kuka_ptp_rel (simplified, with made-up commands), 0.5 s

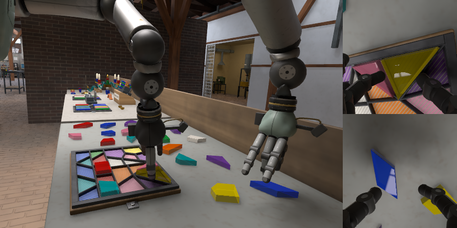R joints 90 26 -116 53 -71 16 -74, 652 -307 75, -4 -1 -100, -97 -23 4, 52, tips 0 -36 145, 23 102 129, 0 34 147, -23 102 129. L joints 92 -19 -119 85 -70 -3 -105, 422 -107 41, 16 14 -98, -46 -87 -20, 43, tips 0 33 145, 23 -78 145, 0 -28 146, -23 -80 145. Torso joints 851. Base. Camera 155 -595 298, 54 82 -19, 84 -54 5

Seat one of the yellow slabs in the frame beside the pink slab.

R: PTP_REL {A1 0.07, A2 0.12, A3 0.07, A4 0.29, A5 -0.03, A6 -0.13, A7 0.14}
R: GRIP(52.6)
L: PTP_REL {A1 0.22, A2 0.31, A3 0.17, A4 0.56, A5 -0.10, A6 -0.07, A7 0.19}
L: GRIP(70.4)
L: SET_thumb({thumb_x 0.0, thumb_y 12.8, thumb_z -0.1})
L: SET_index({index_x 0.0, index_y -15.0, index_z -8.4})
L: SET_middle({middle_x 0.0, middle_y -17.0, middle_z -0.5})
L: SET_ring({ring_x 0.0, ring_y -14.5, ring_z -9.3})
